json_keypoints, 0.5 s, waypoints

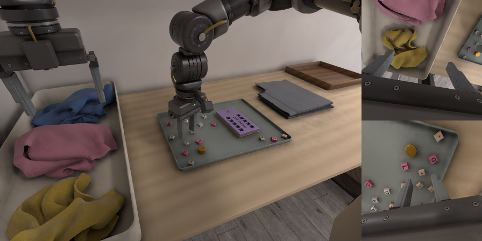R 480 -303 65, -1 0 -100, 1 100 0, 40. L 550 -35 252, 0 0 -100, -36 -93 0, 110. Camera 192 21 423, 56 -58 -59, -71 -70 1
{"right": {"points": [480.8, -302.7, 185.2, 479.7, -332.7, 65.3, 480.6, -273.1, 65.2]}, "left": {"points": [550.5, -35.7, 371.5, 526.8, -95.9, 251.4, 573.7, 25.3, 251.7]}}

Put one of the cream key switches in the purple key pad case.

{"right": {"points": [478.8, -303.1, 140.1, 478.1, -332.7, 20.0, 479.7, -273.1, 20.2]}, "left": {"points": [550.1, -35.4, 371.7, 526.4, -95.6, 251.6, 573.3, 25.7, 251.9]}}
